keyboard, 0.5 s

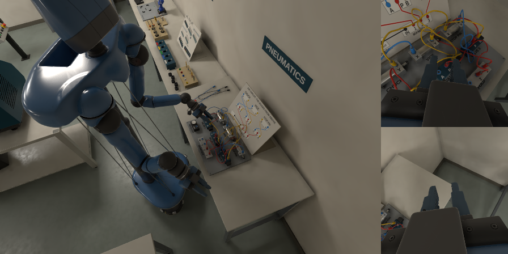R -24 918 291, 66 65 -37, -49 0 -87, 26. L 21 1144 847, 70 58 -42, -52 1 -85, 26. Base. Camera 2134, -8 82 57, 100 10 0

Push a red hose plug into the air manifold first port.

L> d3 w33 i5 e1 j3
